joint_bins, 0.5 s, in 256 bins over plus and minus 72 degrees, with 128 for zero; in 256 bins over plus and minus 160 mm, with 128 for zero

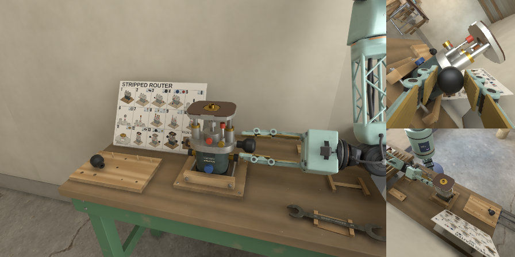R joints 35 72 132 108 98 110, 698 -76 899, 81 58 0, 40 -55 73, 55. Torso joints 162. Base. Camera 308 414 1276, 73 -52 -45, -60 -80 -6

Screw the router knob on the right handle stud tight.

128 128 128 128 128 50 80 128 128 128 128
